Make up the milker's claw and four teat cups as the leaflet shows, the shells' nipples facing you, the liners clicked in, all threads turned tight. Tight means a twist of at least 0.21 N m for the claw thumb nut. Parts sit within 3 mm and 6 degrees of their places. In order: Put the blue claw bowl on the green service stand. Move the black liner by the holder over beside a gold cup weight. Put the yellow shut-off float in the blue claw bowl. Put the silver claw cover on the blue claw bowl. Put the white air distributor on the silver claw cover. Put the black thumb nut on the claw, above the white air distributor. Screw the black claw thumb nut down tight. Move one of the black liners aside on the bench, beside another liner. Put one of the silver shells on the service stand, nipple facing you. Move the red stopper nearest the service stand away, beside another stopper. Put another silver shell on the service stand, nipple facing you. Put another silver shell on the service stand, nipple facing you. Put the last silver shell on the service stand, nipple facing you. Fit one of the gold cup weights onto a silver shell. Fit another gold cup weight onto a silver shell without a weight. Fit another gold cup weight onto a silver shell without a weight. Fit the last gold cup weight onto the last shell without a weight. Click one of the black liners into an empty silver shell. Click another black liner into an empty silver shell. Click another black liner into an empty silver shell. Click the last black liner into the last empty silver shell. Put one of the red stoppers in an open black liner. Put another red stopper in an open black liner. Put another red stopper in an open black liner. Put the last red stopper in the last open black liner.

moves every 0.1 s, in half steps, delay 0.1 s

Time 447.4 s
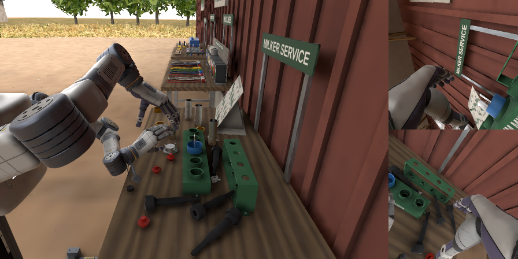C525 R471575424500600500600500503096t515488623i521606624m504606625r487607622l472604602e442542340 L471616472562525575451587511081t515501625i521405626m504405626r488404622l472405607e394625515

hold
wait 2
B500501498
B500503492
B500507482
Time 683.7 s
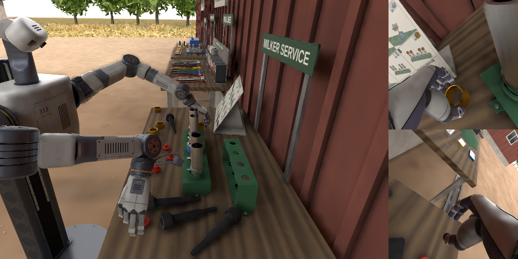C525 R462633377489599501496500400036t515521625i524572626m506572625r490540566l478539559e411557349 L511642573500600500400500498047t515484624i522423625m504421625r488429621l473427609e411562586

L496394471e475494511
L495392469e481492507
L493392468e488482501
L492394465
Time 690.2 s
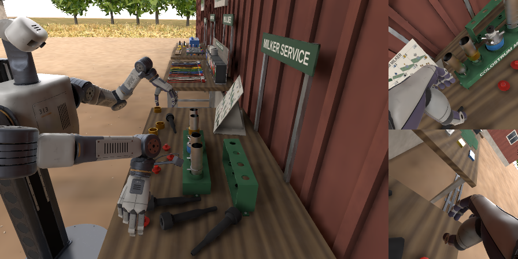C525 R462633377489599501496500400036t515521625i524572626m506572625r490540566l478539559e411557349 L461606553501600500401501513068t515495625i521411626m504412626r487411621l473413610e388612587

L429582557501510503500e385560467
L440592549502510501500e390556457
L448596544502508501500
L460594534500506500500
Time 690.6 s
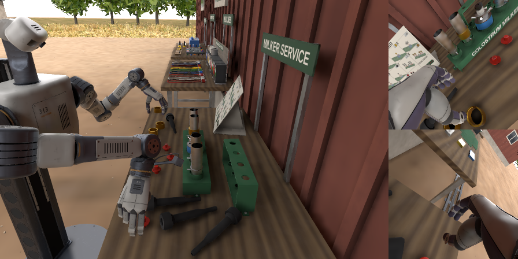C525 R462633377489599501496500400036t515521625i524572626m506572625r490540566l478539559e411557349 L447623564501600500402501520068t515495625i521411626m504412626r487411621l473413610e366627579

L468588525499506502500
L482566516
L493544506
L500522500
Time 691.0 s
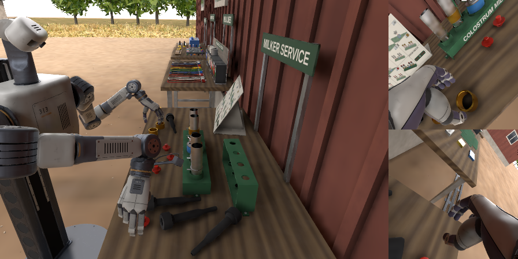C525 R462633377489599501496500400036t515521625i524572626m506572625r490540566l478539559e411557349 L442638569500600499403500523068t515495625i521411626m504412626r487411621l473413610e353635569

L500508500
hold
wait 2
L498510499
L499524497
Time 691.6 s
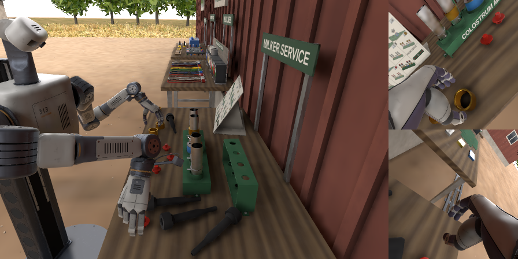C525 R462633377489599501496500400036t515521625i524572626m506572625r490540566l478539559e411557349 L442640569500600500403500523068t515495625i521411626m504412626r487411621l473413610e351636568

L499538497
L498544499
L500538500
L500528500
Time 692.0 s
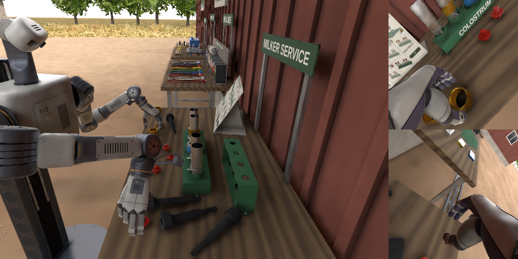C525 R462633377489599501496500400036t515521625i524572626m506572625r490540566l478539559e411557349 L441647568500600500403500523068t515495625i521411626m504412626r487411621l473413610e349638564

L500514500
hold
hold
L500500500t500495500i500505500m500506500r500506500l499501499
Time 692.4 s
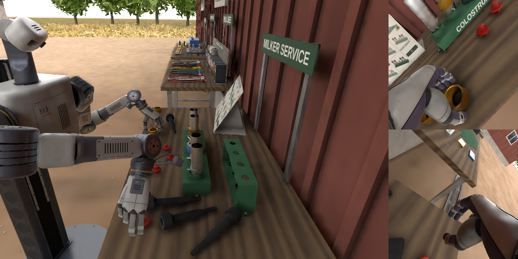C525 R462633377489599501496500400036t515521625i524572626m506572625r490540566l478539559e411557349 L441651568500600500403500523068t515495625i521411626m504412626r487411621l473413610e347639563

Lt500489500i500511500m500512500r500512500l499508499
Lt500489500i500511500m500512500r500512500
Lt500489500i500511500m500512500r500512500
Lt500502500i500505500m500500499r500505500l500501499
